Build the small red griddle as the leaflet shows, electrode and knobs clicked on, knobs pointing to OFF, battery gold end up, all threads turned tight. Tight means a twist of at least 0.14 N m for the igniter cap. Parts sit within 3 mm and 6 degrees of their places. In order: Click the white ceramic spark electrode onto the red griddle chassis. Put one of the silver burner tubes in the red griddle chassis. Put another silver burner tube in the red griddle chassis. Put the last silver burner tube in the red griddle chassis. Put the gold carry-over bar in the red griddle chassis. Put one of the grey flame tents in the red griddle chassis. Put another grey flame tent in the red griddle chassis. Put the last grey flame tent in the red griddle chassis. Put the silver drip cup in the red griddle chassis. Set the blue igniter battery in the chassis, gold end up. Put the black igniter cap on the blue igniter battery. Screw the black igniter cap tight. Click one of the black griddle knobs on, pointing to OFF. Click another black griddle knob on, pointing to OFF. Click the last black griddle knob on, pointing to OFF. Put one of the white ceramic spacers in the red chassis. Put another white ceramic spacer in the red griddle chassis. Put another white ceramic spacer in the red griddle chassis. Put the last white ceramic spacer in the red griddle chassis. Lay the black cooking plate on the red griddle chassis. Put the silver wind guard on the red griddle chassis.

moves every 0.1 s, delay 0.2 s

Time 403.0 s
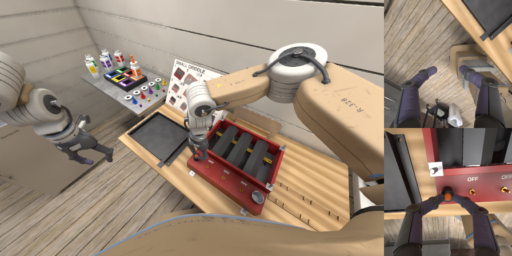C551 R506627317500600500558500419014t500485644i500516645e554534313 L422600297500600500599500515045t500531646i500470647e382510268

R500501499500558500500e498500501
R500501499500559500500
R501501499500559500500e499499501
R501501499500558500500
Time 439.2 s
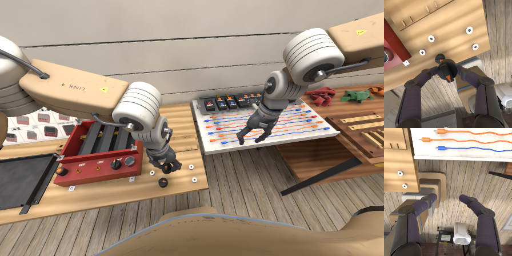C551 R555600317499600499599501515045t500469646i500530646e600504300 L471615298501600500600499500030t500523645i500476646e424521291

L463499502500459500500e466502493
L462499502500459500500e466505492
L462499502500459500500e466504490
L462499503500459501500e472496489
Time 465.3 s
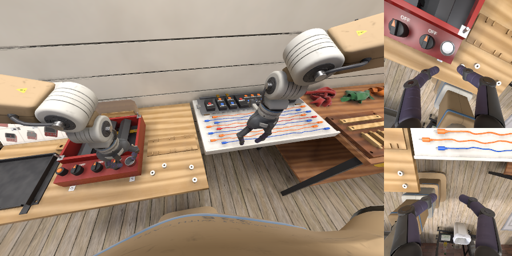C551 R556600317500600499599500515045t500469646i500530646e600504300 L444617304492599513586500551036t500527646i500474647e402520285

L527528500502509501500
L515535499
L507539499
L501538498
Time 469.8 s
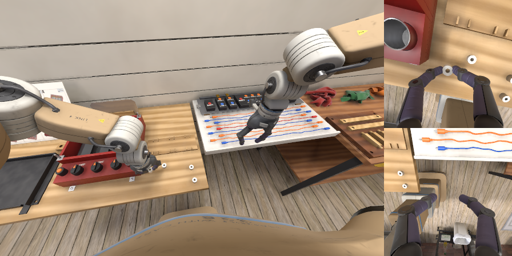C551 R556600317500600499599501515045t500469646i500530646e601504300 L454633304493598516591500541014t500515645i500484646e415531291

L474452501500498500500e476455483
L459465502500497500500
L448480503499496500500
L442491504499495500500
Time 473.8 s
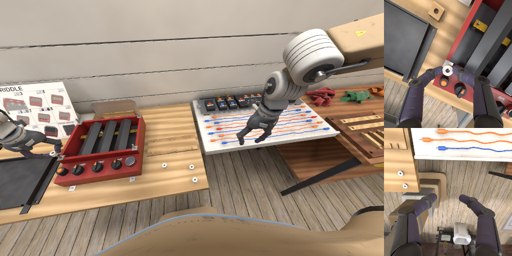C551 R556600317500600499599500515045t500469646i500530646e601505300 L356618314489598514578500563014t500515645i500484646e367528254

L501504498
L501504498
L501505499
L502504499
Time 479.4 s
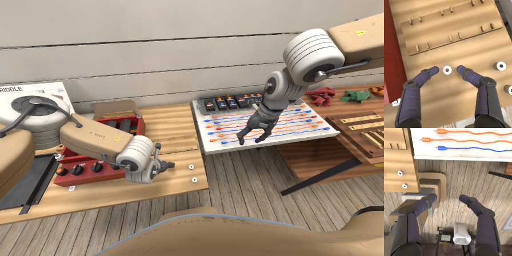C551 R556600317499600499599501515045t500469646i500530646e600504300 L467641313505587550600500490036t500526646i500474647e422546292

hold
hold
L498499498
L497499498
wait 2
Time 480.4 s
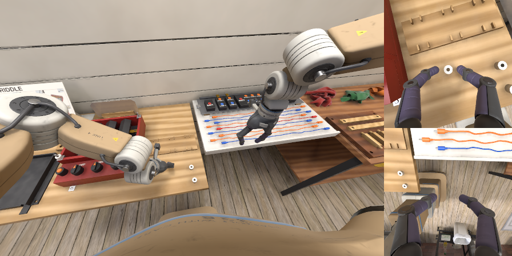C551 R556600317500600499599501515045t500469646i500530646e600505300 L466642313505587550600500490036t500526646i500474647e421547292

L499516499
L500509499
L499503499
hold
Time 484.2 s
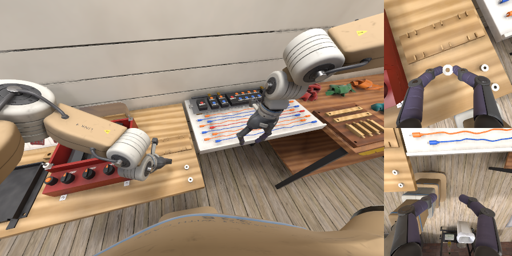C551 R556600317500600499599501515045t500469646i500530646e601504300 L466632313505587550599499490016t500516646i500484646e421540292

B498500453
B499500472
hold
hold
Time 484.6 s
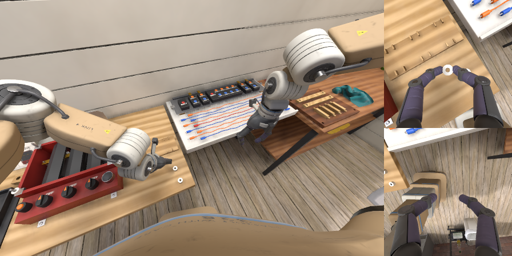C551 R555600317499600500599501515045t500469646i500530646e600505301 L466632313505587550600500490016t500516646i500484646e420540292

hold
hold
hold
L500480498
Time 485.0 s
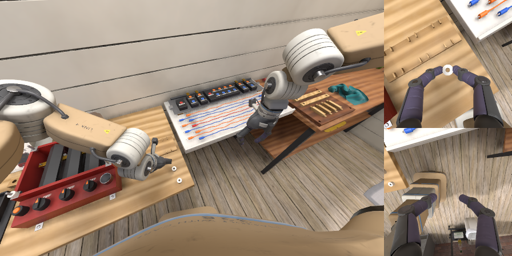C551 R556600317500600499599501515045t500469646i500530646e601505300 L466632313505587550600499490016t500516646i500484646e421540292

L498461499
L490449500500499500500t500493497i500510496e491451496
L479451500500498500500t500491496i500513495e484448491
L465462501500493500500t500490496i500515494e473458487
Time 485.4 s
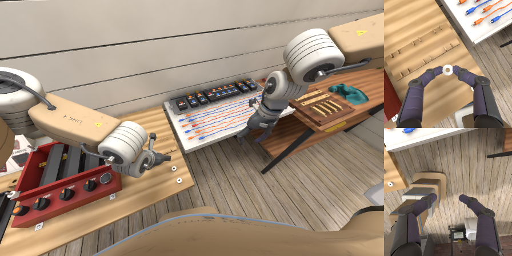C551 R556600317499600499599501515045t500469646i500530646e600505300 L465620313506587550600499490016t500516646i500484646e419529292

L452476502500489500500t500488495i500517492
L445489503500487500500t500487494i500520491
L442495503500488500500t500489495i500517493
L441499503500488501500t500494498i500510497
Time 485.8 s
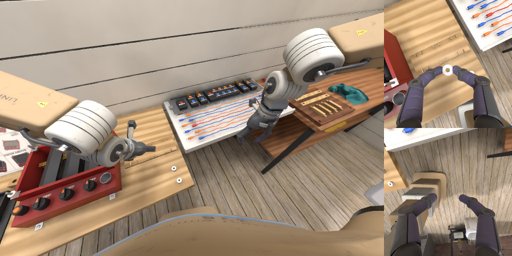C551 R555600317499600499599501515045t500469646i500530646e601504300 L445609315499586550600499505015t500515645i500484646e406517286

L442499503500488501500i500508497
L443499503500488501500t500494498
L443499503500488500500i500509497
L443499504500488500500
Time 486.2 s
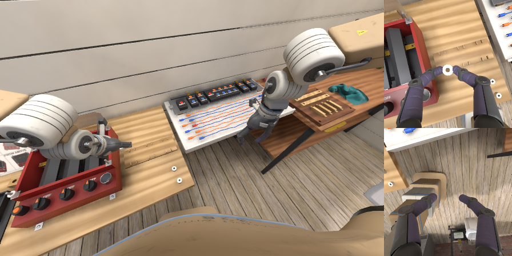C551 R556600317499600499599501515045t500469646i500530646e601504300 L424609316491587549598499519016t500516645i500484646e386519275

L443498504500489500500
L444498504500489501500
L444498503500488501500
L444499503500488501500i500510496
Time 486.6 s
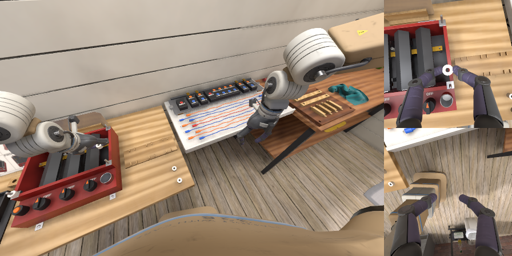C551 R556600317500600499599501515045t500469646i500530646e601504300 L401609318484587547594499535016t500516645i500484646e372523260

L444498504501488500500i500509497
L444498504501489500500i500510496
L443498504501488501500i500509497e492504483
L444499503500488501500i500510496e496500490
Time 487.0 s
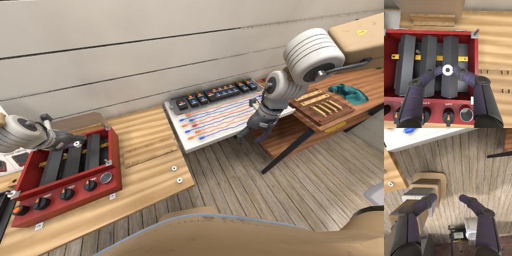C551 R556600317500600499599500515045t500469646i500530646e601504300 L374609320475587543586499551016t500516645i500484646e365526249

L445498504500489501500t500493497
L444498504500489501500t500491497i500513496
L444498504501488501500t500490496i500515494
L443498504501488501500t500488495i500517493
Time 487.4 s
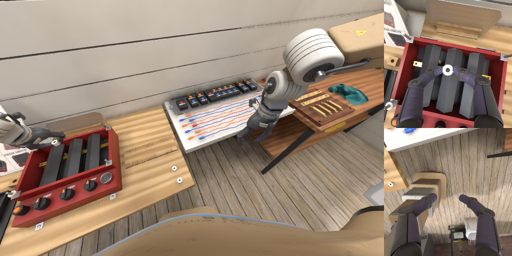C551 R556600317500600499599500515045t500469646i500530646e601505300 L351609322469587538577500564015t500516645i500484646e363527245

L443498504500488501500t500487495i500520492
R501499499 L445498504500488501500t500485494i500522491
L449500504501489501500i500522490
L462509503501492501500t500486494
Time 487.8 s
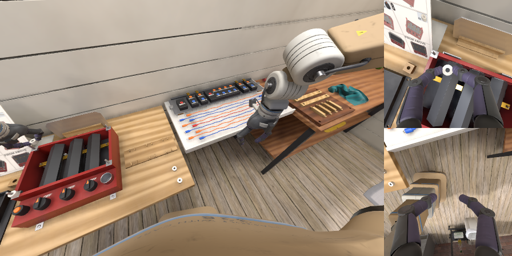C551 R556600317500600500599500515045t500469646i500530646e601505300 L327609323463587532564499577014t500515645i500484646e365529250

L479518501500495501500
L493515500
hold
Lt500491496i500515494
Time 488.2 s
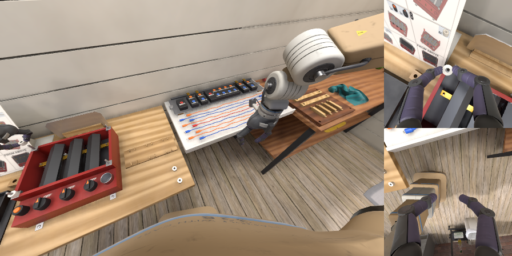C551 R556600317500600499599500515045t500469646i500530646e601505300 L318615324460587530560500580014t500515645i500484646e368534256

Lt500495498i500509497
hold
hold
hold
hold
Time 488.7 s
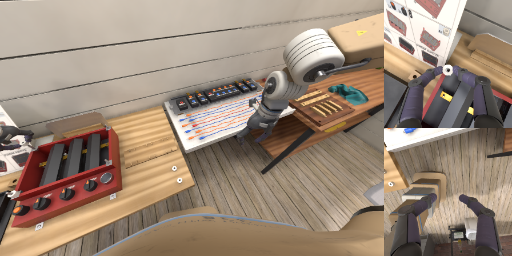C551 R556600317500600499599500515045t500469646i500530646e601505300 L318615324460587530560500580016t500516645i500484646e368534256

hold
L503498499
L504498499
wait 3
L501499498
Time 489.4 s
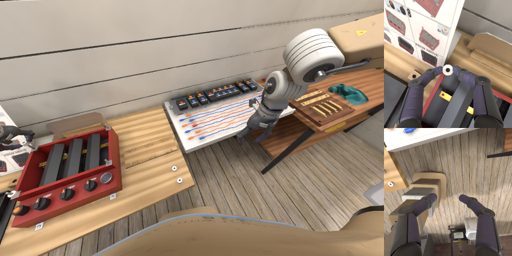C551 R556600317500600499599500515045t500469646i500530646e601505300 L319615324460587530560500580016t500516645i500484646e368534256

L501501498
L500503498
L501504499
L501504499
L502504499
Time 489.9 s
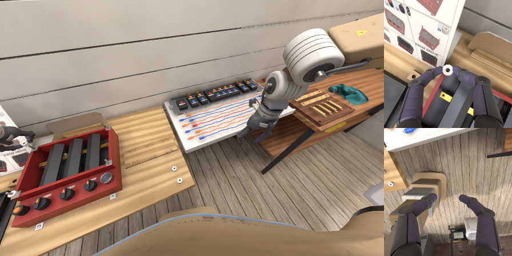C551 R556600317500600499599500515045t500469646i500530646e601505300 L318617324460587530560500580016t500516645i500484646e368535257

L502504498
L502504498
L501504498
L501503499
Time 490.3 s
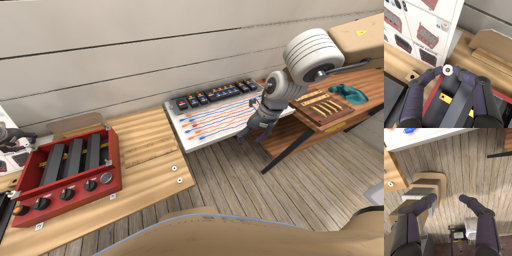C551 R556600317500600499599500515045t500469646i500530646e601505300 L318620324460587530560500580016t500516645i500484646e369536257

L502503499
L502504499
L502504499
L501503498
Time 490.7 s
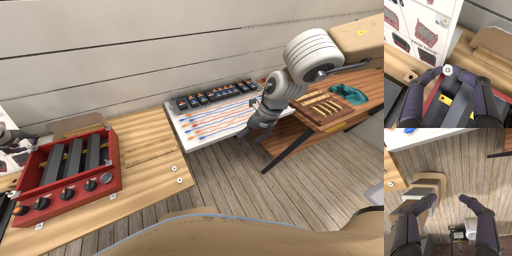C551 R556600317500600499599500515045t500469646i500530646e601505300 L319622324460587530560500580016t500516645i500484646e369538258

L501503498
L502504498
L502503499
hold
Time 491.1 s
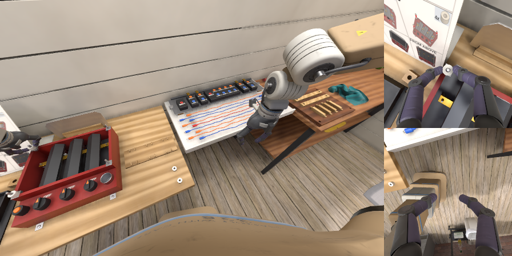C551 R556600317500600499599500515045t500469646i500530646e601505300 L318624324460587530560500580016t500516645i500484646e369539258

Lt500493497i500510496
Lt500491497i500513495
Lt500490496i500514494
Lt500496499i500507498
Lt500501500i500500501
Lt500503500i500498500
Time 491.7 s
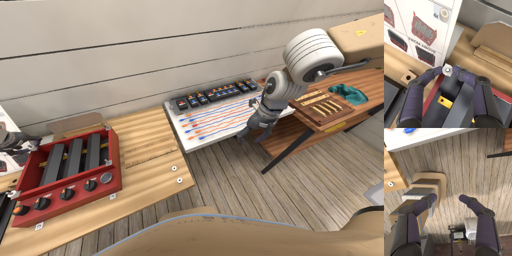C551 R556600317500600499599500515045t500469646i500530646e601505300 L318625324460587530560500580016t500516645i500483646e369539259

Lt500505500i500496500
Lt500508501i500493500
Lt500509501
Lt500509501
Lt500506501
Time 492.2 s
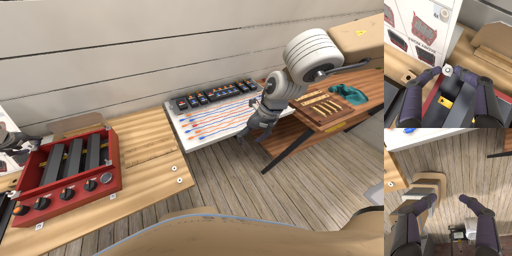C551 R556600317500600499599500515045t500469646i500530646e601505300 L318625324460587530560500580028t500522645i500477647e369540259

L502486499t500500501
L502468498t500499500i500498500
L511456497500503500500t500499500e491480485
L524457494500506500500e489480479
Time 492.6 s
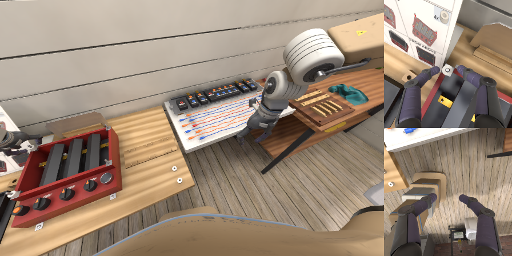C551 R556600317500600499599500515045t500469646i500530646e601505300 L319618324460587530560500580035t500526646i500475647e369536257

L539469492499510500500
L551485490498513499500
L557495489497515499500
L559499488497516499500
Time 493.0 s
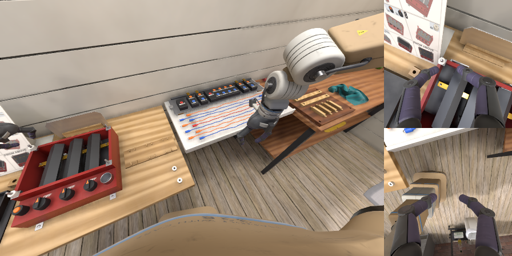C551 R556600317500600499599500515045t500469646i500530646e601504300 L335608322465587535571501570036t500526646i500474647e364530247

L558499489498516499500
L558499488498515499500
L559499488498515499500
L558499489497516499500
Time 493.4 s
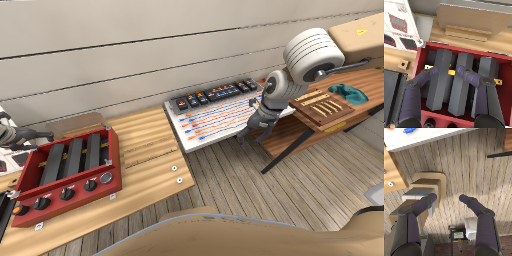C551 R556600317500600499599500515045t500469646i500530646e601504300 L358607318473588539585502553036t500526646i500474647e362530241

L558499489497516499500e504494511
L559499489497516499500e506491515
L560499489498516499500
L559499489498515499500
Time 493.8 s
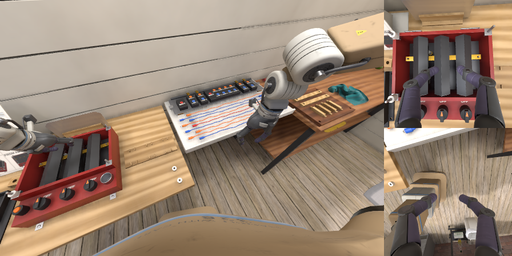C551 R556600317500600499599500515045t500469646i500530646e601504300 L381608314482589541594504533036t500526646i500474647e363528244

L558499489497515499500
L558499489497515499500
L557499489498516499500
L557499489498516499500
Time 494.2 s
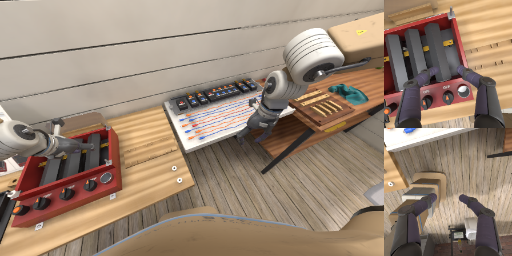C551 R556600317500600499599500515045t500469646i500530646e601504300 L402607310490590542599504515036t500526646i500474647e368525254

L558499489498516499500e529490537
L557499489497515499500
L557498489498515499500
L557499489498515499500
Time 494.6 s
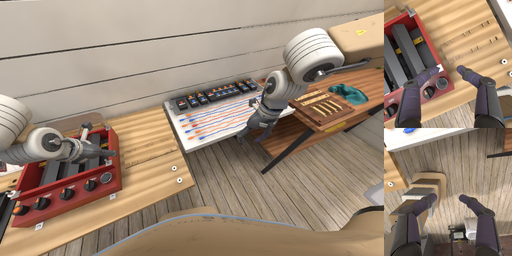C551 R556600317500600499599500515045t500469646i500530646e601505300 L425608306500592540600503493036t500526646i500474647e379521269

L557499489498515499500
L556499489498515500500
L557498489498516500500e546494524
L557498489498516499500
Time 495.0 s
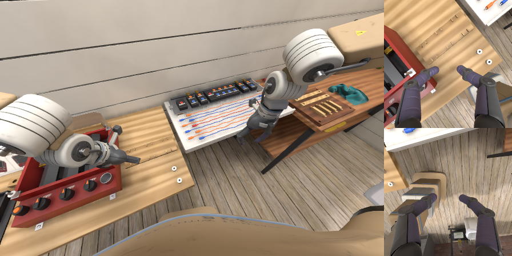C551 R556600317500600499599500515045t500469646i500530646e601505300 L452608302509593536595503469036t500526646i500474647e397519282

L555499490498516499500
L555501489498516499500
L550509490498514499500
L544520491498513499500
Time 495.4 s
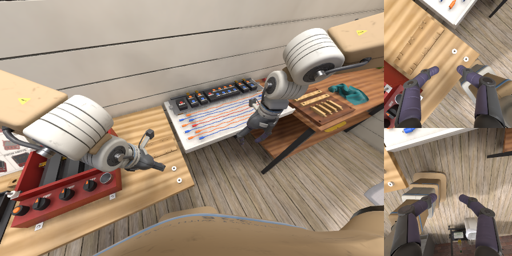C551 R555600317500600499599500515045t500469646i500530646e600504300 L472608298516594531587501451036t500526646i500474647e415519290

L530531494499509499500
L517540496
L505543498
L501546498e502538501
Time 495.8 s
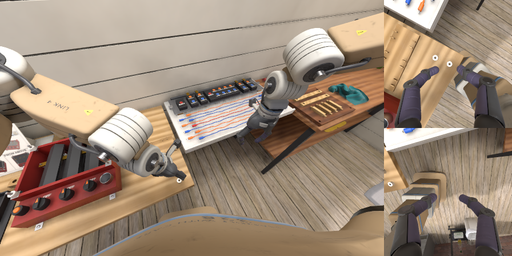C551 R555600317500600499599501515045t500469646i500530646e600504300 L486620296520594527580500440036t500526646i500474647e427530293

L499542498e500533499
L498538498
L498525499
L498511499
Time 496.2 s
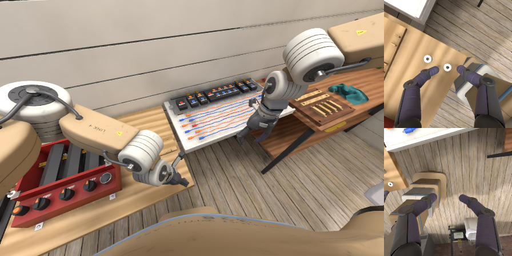C551 R555600317499600499599501515045t500469646i500530646e600504300 L486639296520594527580500440036t500526646i500474647e428544293

hold
hold
hold
hold
hold
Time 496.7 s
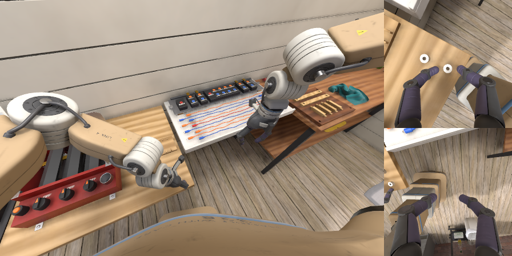C551 R555600317499600499599501515045t500469646i500530646e600504300 L486641296521594527580500440036t500526646i500474647e428547292

hold
L497499499
hold
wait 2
L500506498
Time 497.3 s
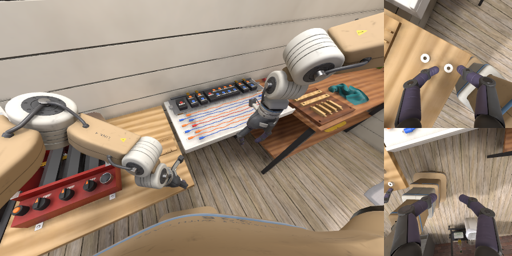C551 R555600317500600499599501515045t500469646i500530646e600504300 L486641296521594527580500440036t500526646i500474647e427547292

L500513498
L499517498
L499516498
L499510498501500500500
